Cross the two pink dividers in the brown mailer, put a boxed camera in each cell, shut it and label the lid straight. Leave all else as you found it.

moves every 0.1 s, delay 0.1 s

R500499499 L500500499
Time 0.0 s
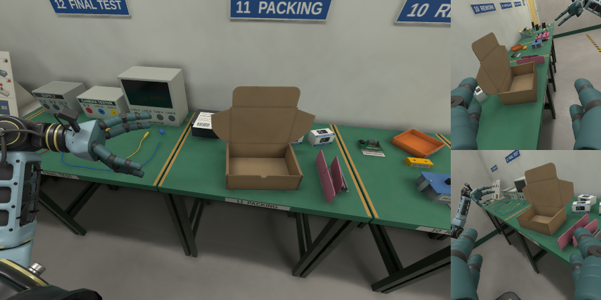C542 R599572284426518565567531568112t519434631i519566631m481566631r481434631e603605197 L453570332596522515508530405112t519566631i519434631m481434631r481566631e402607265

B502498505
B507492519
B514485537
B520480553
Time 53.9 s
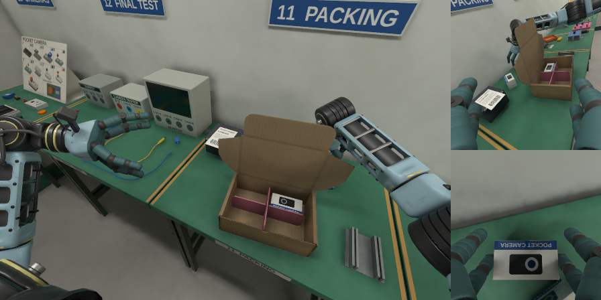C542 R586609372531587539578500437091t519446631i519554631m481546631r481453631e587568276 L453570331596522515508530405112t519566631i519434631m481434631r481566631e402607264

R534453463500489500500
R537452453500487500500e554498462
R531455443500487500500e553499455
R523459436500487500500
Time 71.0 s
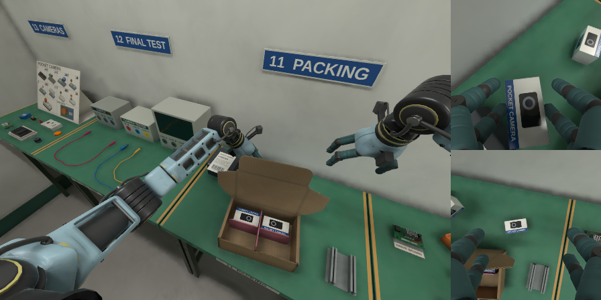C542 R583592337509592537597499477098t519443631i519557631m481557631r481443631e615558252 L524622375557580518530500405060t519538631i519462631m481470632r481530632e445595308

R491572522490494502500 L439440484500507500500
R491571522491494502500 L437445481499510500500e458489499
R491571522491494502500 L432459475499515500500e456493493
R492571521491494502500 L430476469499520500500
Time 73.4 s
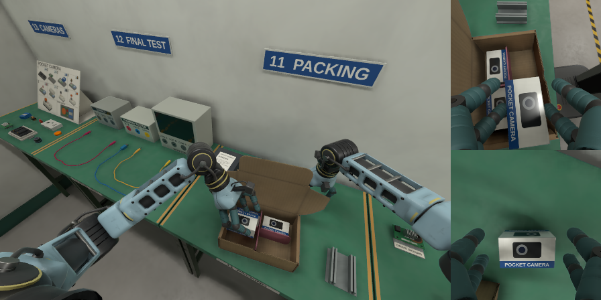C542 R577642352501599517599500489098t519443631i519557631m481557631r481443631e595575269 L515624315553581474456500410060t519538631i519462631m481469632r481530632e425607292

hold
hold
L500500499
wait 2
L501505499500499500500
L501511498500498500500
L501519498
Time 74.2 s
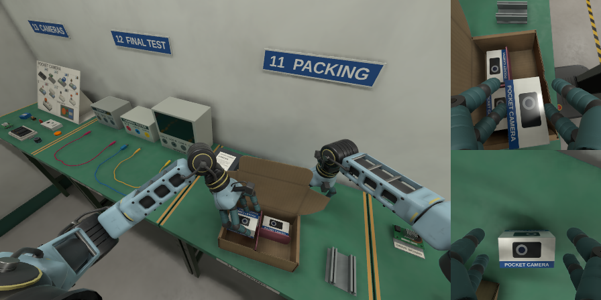C542 R578642352501599517599500489098t519443631i519557631m481557631r481443631e595575269 L515625315553581474456500410060t519538631i519462631m481469632r481530632e425608292

L500524498500498500500
L500527499
L500528499
L500525499e500506491
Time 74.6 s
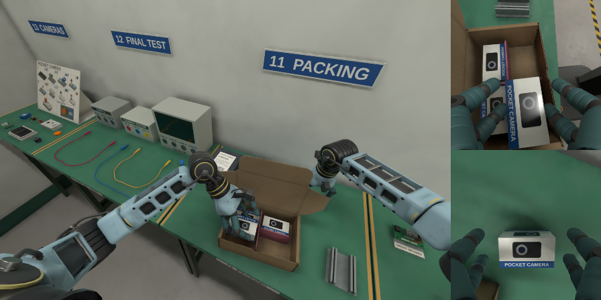C542 R578642352501599517599500489098t519443631i519557631m481557631r481443631e595575269 L516633315553581475458500409060t519538631i519462631m481469632r481530632e424609289

L499520499e501506492
L499512499
hold
hold
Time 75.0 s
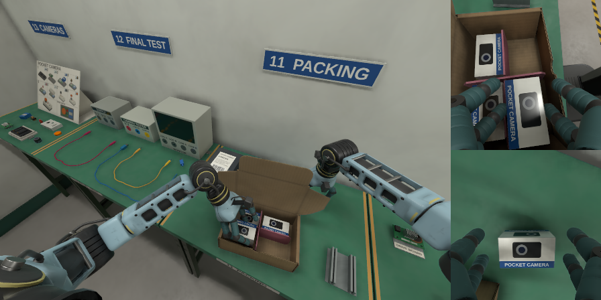C542 R577642352501599517599500489098t519443631i519557631m481557631r481443631e595575269 L516639315554581475458500409060t519538631i519462631m481469632r481530632e424611287

hold
L500500498m500496500r500504500
Lm500493500r500506500
Lm500491500r500508500
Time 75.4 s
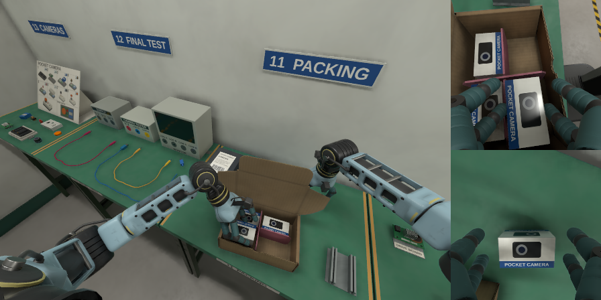C542 R578642352501599517599500489098t519443631i519557631m481557631r481443631e595575269 L516640315554581475458500409060t519538631i519462631m481468632r481532632e424611287

L500500499m500492500r500504500
Lm500495500r500499500
Lm500501500r500496500
Lm500505500
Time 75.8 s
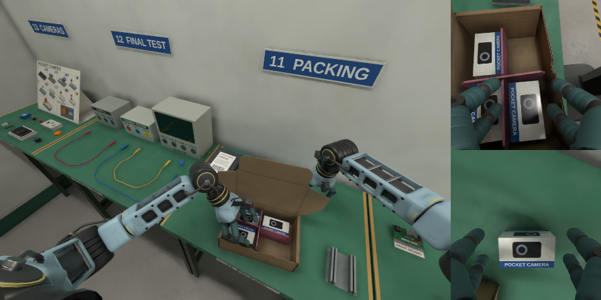C542 R578642352501599517599500489098t519443631i519557631m481557631r481443631e595575269 L516640315553581475458500409060t519538631i519462631m481460632r481535632e424611287

Lm500505499r500499499
hold
hold
R500504499t500502500i500499500m500499500r500501500 L500492500
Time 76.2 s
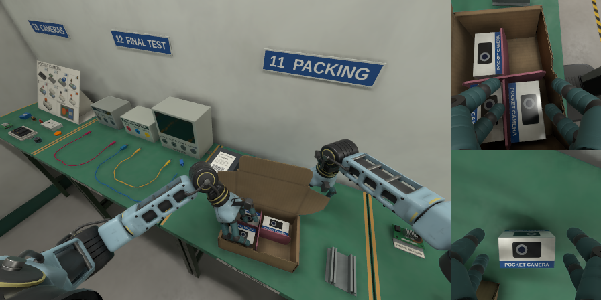C542 R578642352501599517599500489098t519443631i519557631m481557631r481443631e595575269 L516640315553581475458500409060t519538631i519462631m481465632r481533632e424611287

R501509499500500499500t500507502i500490502m500490502r500510502 L499483500r500501500
R501513498t500503500i500497500m500497500r500503500 L497467499
R501513498t500508501i500488501m500488501r500512501 L494457497
R500509498t500498499i500502499m500502499r500498499 L491457495
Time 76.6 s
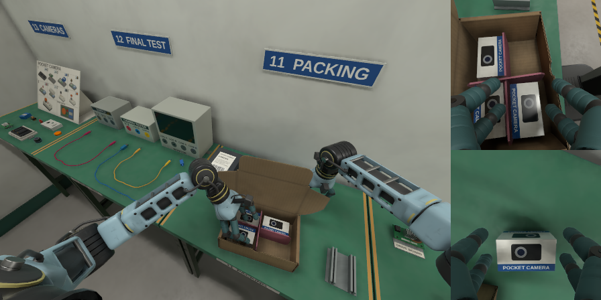C542 R578645352502599517599500489088t519448632i519552632m481551632r481448632e594577269 L515633315554581475458500409060t519538631i519462631m481466631r481534631e424609289

R500505499t500498499i500503499r500497499 L491467494
Rr500495499 L493480495
hold
hold
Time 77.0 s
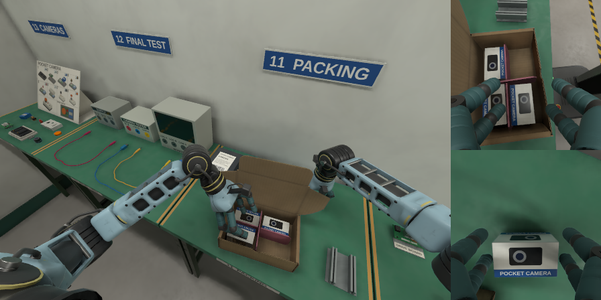C542 R578647352502599517599500489090t519447631i519553631m481553631r481447631e594577269 L513623314553581475458500409060t519538631i519462631m481466631r481534631e422607291

L500499499
R500499499500501500500
hold
hold
hold
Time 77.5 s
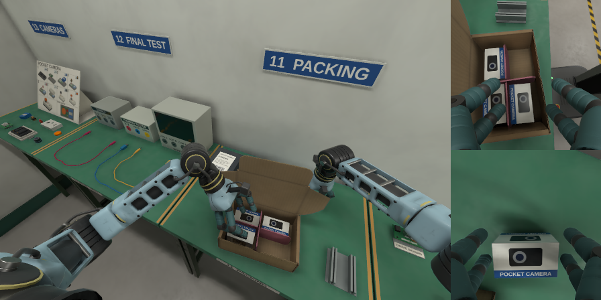C542 R578647352502599517599500489090t519447631i519553631m481553631r481446631e593577269 L513623314553581475458500409060t519538631i519462631m481466631r481534631e422607291

Rm500488501r500512501
hold
Rr500511501
Rm500490500r500511500
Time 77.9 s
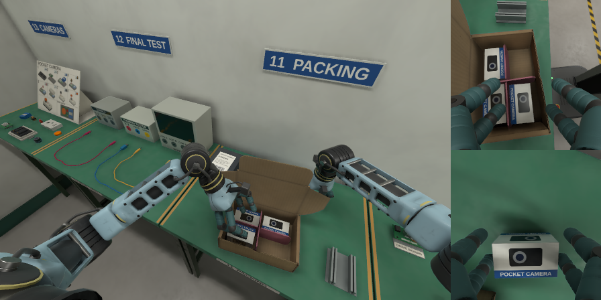C542 R578647352502599517599500489090t519447631i519553631m481547632r481453632e593577269 L513623314553581475458500409060t519538631i519462631m481466631r481534631e422607291

Rm500487500r500513500
hold
R500499498
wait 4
R500491498 L494495503t500494501i500506500m500506500r500494500
R503482495 L487490509500499499500t500488501i500512500m500512500r500488500e496497501
R515472483 L474481518t500488500i500512500m500512500r500488500e489492502
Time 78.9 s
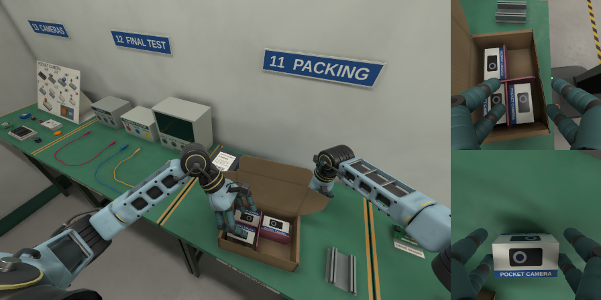C542 R578646352502599517599500489090t519447631i519553631m481547632r481453632e595577269 L512622314554581475458500409054t519535631i519465631m481468631r481531632e421606291

R528466468500501500500 L462473526499498498500t500488500i500512500m500506500r500494500e483488503
R539464454500502500500 L452468533498497496500t500494500i500505500m500505500r500495500e477484503
R544465445499503500500 L448468539497495494500t500495500i500505500e476483502
R539466437498503500500 L453475550496494491500t500497499i500503499m500505499r500495499e484486504
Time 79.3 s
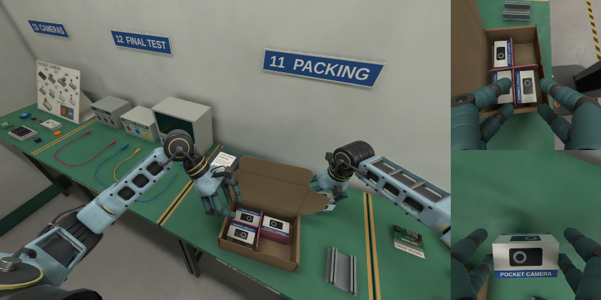C542 R587636342503598518599500487090t519447631i519553631m481547632r481453632e610572257 L500614323557578475460500408030t519522631i519476631m481478631r481522632e414602291

R528469431498504501500 L461486560495492489500t500493498i500509498m500510497r500490497e496489509
R506476428498504501500 L474497565495493489500t500499500i500502500m500501500r500500499e510492516
R485482429498505501500 L486505562496494490500t500501501m500498501
R460488441498505500500 L499511542498496494500t500503501m500496501
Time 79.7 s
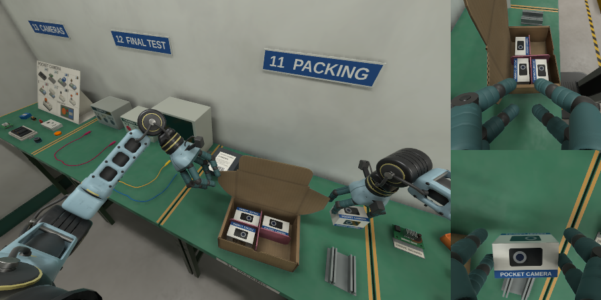C542 R594627321503598517599500483090t519447631i519553631m481547632r481453632e622568238 L488609342567570475467498406020t519518631i519481630m481483630r481517630e415599296

R441492456499505500500 L508514521r500502501
R427495474499505500500 L509511505
R420497487499505501500
R417498497500505501500
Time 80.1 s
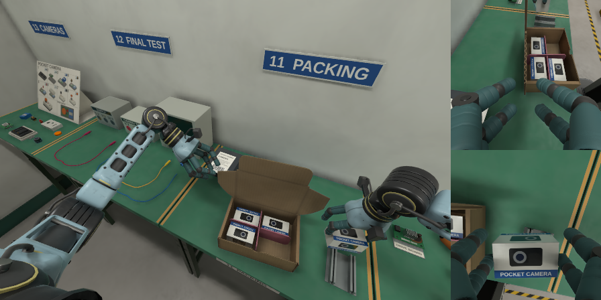C542 R576624307504599517597499477090t519447631i519553631m481547632r481453632e620569240 L489613350571567476469498405024t519520631i519480631m481480631r481520631e418599298

R417498502500505500500e466509557 L500501500
R419498504501504500500e459509557
R425500504501504500500 L500500499
R443504504
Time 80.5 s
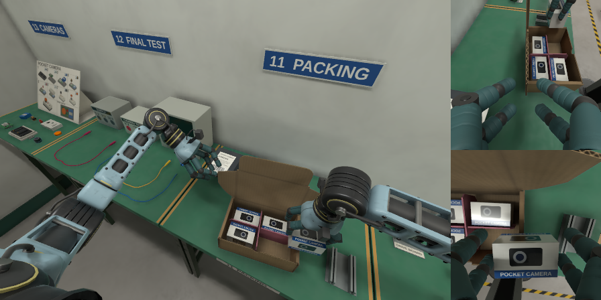C542 R549624308506598516596499472090t519447631i519553631m481547632r481453632e608572259 L490614350570567477470498405024t519520631i519480631m481480631r481520631e418599297

R464509503
R483508502
hold
hold
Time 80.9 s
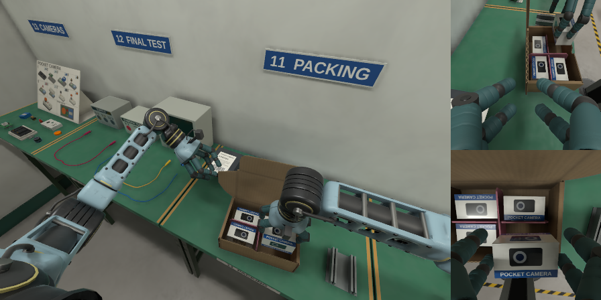C542 R537626309506598517595499470090t519447631i519553631m481547632r481453632e602575264 L490613350571567477470499405024t519520631i519480631m481480631r481520631e419599297

hold
hold
R500508500500501500500
R500517501
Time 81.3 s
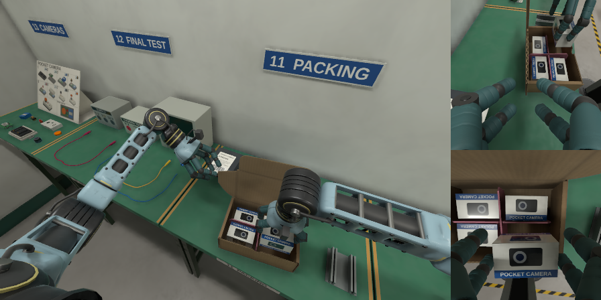C542 R537627310506598517595500470090t519447631i519553631m481547632r481453632e602575264 L490613350571567477470499405024t519520631i519480631m481480631r481520631e419599297

R500527500
R500531500
R501531499
R501528498
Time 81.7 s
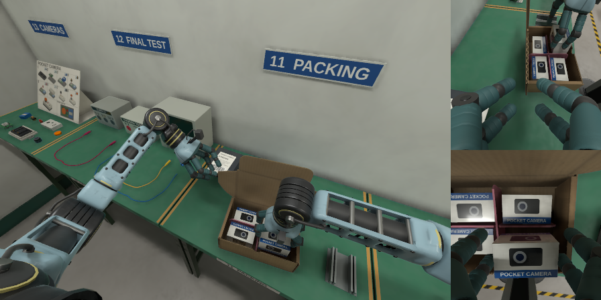C542 R537637310506598516595499469090t519447631i519553631m481547632r481453632e600579264 L490613350571567477470499405024t519520631i519480631m481480631r481520631e419599297

R500518498
hold
R500502499
hold
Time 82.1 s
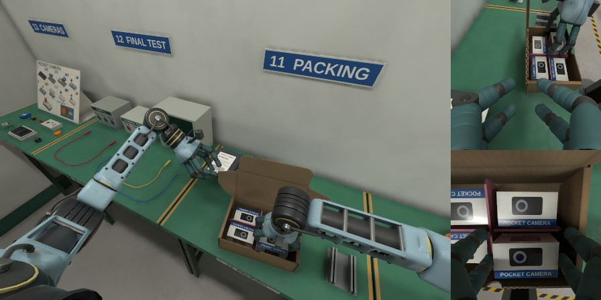C542 R537641310506598517595500470090t519447631i519553631m481547632r481453632e600581263 L490613350571567477470499405024t519520631i519480631m481480631r481520631e419599297

hold
Rm500507500r500493500
Rm500508499r500492499
Rm500509499r500491499
Rm500504500r500491499
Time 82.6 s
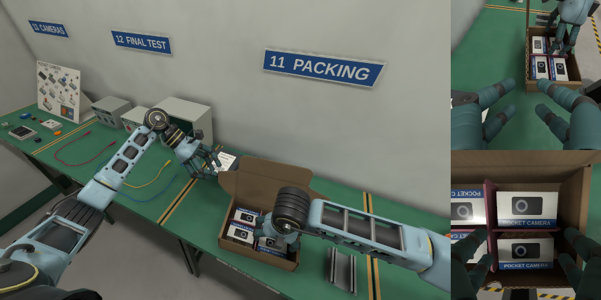C542 R537641310505598517595500470090t519447631i519553631m481553631r481447631e600581263 L490613350571567477470499405024t519520631i519480631m481480631r481520631e419599297

Rm500499500r500495499
Rm500496500r500500501
Rm500496500r500506501
Rm500498500r500510501
Rr500510501
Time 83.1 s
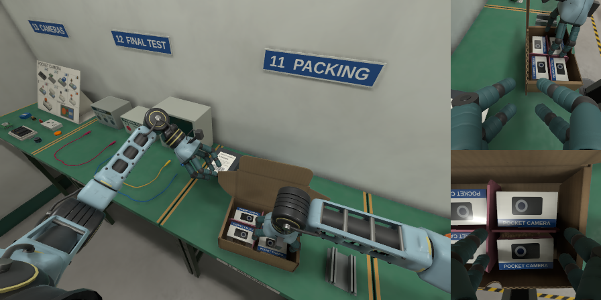C542 R537641310506598517595500470090t519447631i519553631m481551631r481446632e600581263 L490613350571567477470499405024t519520631i519480631m481480631r481520631e419599297

Rr500510501
hold
Rr500503500
Rr500497499
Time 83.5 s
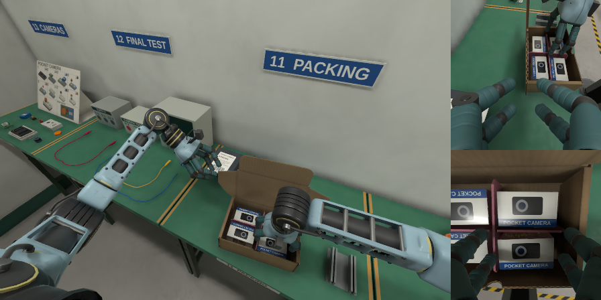C542 R537641310505598517595500469090t519447631i519553631m481551631r481454632e600580263 L490613350571567477470499405024t519520631i519480631m481480631r481520631e419599297

R501501499r500491499
R501496499t500513500i500488500m500489500r500509499
R500489499r500510499
R502476498499502502500t500512500i500488500m500489499
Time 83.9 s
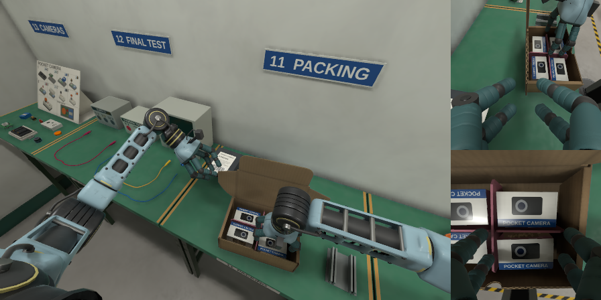C542 R537641310506598517595500469078t519454631i519548631m481546632r481455632e600580263 L490613350571567477470499405024t519520631i519480631m481480631r481520631e419599297

R506462496497506506500t500512500i500488500m500489500r500511500
R515454493494512511500t500512500i500488500m500488500r500512500
R523451489491518517500t500512500i500488500m500488500r500512500
R530452486489522521500t500512500i500488500m500488500r500512500
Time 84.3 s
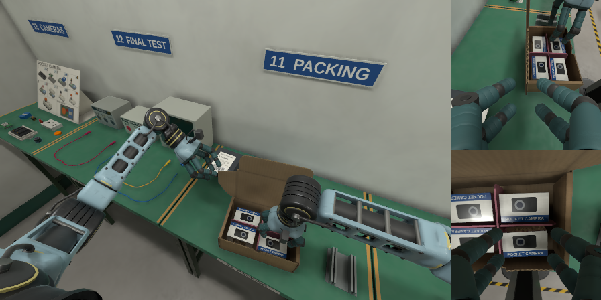C542 R540629309499599513592506462049t519469631i519534631m481532631r481468631e606576260 L490613350571567476470499405024t519520631i519480631m481480631r481520631e419599297

R533453484488525523500t500505500i500488500m500489500r500510500
R534454484487526524500t500505500i500494500m500494500r500505500
R534455487487526524500t500501500m500499500r500501500
R533458493487526524500t500506499i500492498m500492498r500508498
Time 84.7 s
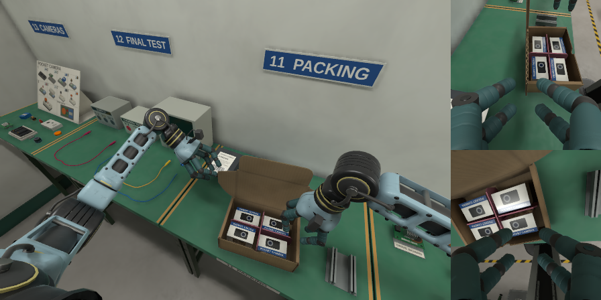C542 R549614304476597503575521437029t519478631i519523631m481522631r481478631e616572247 L490613350571567477470499405024t519520631i519480631m481480631r481520631e418599297

R533460500487526524500t500501500i500498500m500498500r500501500
R532463509487525524500t500505498i500491497m500491497r500509497
R531466519487526524500t500499501i500501501m500502501r500499501
R529470528488526524500t500499501i500502501m500503501r500498501
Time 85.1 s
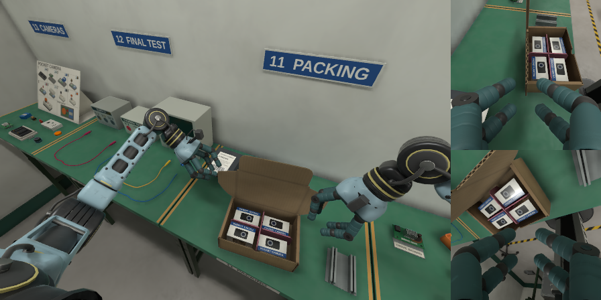C542 R559601305451587500547526416019t519482630i519517630m481516630r481483630e621570238 L490613350571567477470499405024t519520631i519480631m481480631r481520631e418599298

R528475537488526524500m500504501
R525478540488526523500
R521482539488526523500
R514485532488526523500
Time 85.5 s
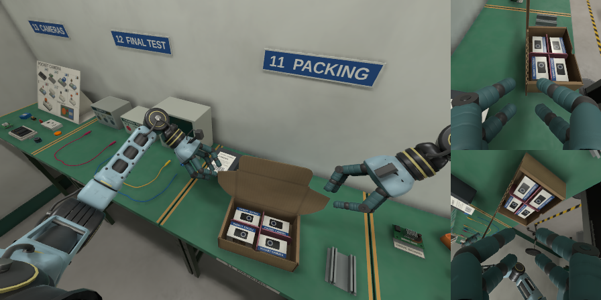C542 R567592317431572506513521403024t519480631i519520631m481520631r481481631e620571240 L490613350571567477470499405024t519520631i519480631m481480631r481520631e418599297

R507489523488526524500
R499493514489524523500
R491499508490522521500
R485503506493516515500
